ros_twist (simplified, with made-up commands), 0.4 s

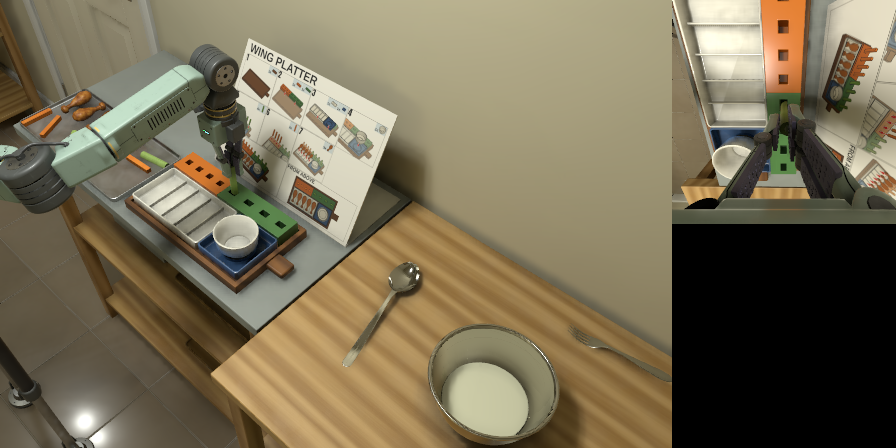R 636 -411 120, 0 0 -100, 100 -1 0, 9. Base. Camera 28 -1244 1035, 51 45 -74, 66 -75 0

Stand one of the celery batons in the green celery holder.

twist: {linear: {x: -0.001, y: -0.058, z: 0.050}, angular: {x: 0.00, y: 0.00, z: -1.27}}
gripper: {position: 0.007}
cmd_vel: {linear: {x: 0.000, y: 0.000}, angular: {z: 0.000}}
